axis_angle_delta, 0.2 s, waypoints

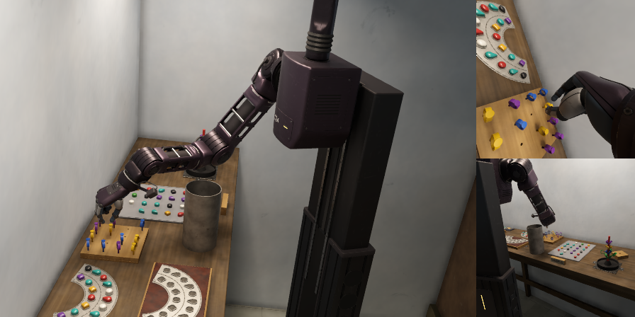R 559 -95 958, 6 -20 -98, 98 20 2, 5, tips 13 26 105, 13 52 105, 6 36 62, -8 34 56, -18 33 50. Base. Camera 683 1199 1740, -32 -86 -41, -95 31 10

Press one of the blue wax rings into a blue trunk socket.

position: 1.5 2.0 -3.2; rotation: -0.09 0.25 0.96 3.8; gripper: 0.6; thumb: 0.0 -0.1 0.0; index: 0.0 0.0 0.0; middle: 0.0 0.0 0.0; ring: 0.0 0.0 0.0; little: 0.0 0.0 0.0
base: 0.1 0.0 0.0
